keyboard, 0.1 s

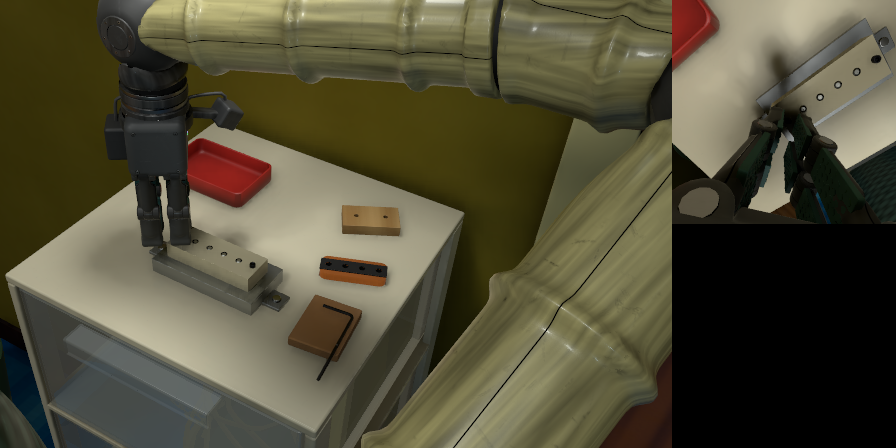R -148 512 618, 0 100 -1, 15 -1 -99, 13. Camera 1446, 4 63 78, 100 -7 0

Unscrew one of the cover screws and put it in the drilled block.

> d1 w3 e12
